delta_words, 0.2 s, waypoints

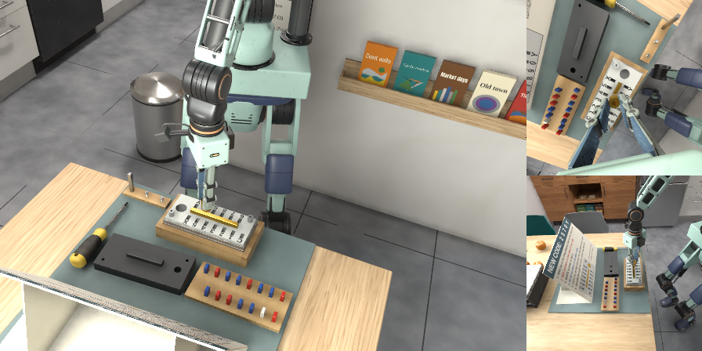R -54 735 718, 0 100 0, -37 0 93, 23. Base. Camera 864, 6 68 73, 100 -9 0

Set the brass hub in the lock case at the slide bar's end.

R left 44 down 5 away 15 cw 4 close 6
